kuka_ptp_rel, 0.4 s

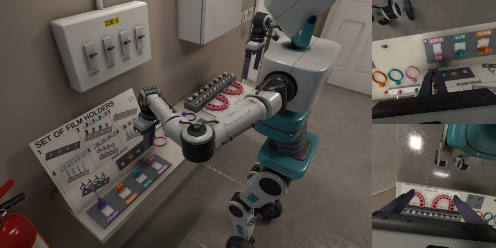R joints 99 57 -76 137 -71 100 -97, 290 -200 222, 0 0 -100, 0 100 0, 128. L joints 73 78 -78 105 82 -79 27, 442 424 87, 14 -1 -99, 0 100 -1, 11. Torso joints 381. Base. Camera -111 930 795, 45 -63 -63, -81 -59 2

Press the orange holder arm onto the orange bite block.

L: PTP_REL {A1 -2.41, A2 6.84, A3 1.54, A4 -10.62, A5 4.82, A6 2.58, A7 -17.71}
L: GRIP(0.0)
